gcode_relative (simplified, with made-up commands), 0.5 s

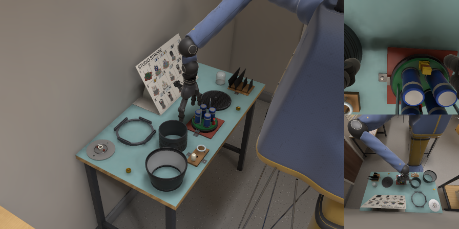R 646 -290 862, 0 0 -100, -1 -100 0, 129, tips 0 -73 177, 15 71 179, -15 86 177. Base. Camera -36 996 2070, 40 -65 -65, -85 -52 0

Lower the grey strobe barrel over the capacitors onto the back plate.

G91 G1 X-0.1 Y1.0 Z64.3 A0.3 B0.1 C-25.6 S152.3
M100 (thumb) 0.0 -8.0 0.1
M100 (index) 0.0 8.6 0.3
M100 (middle) 0.0 -2.8 2.5
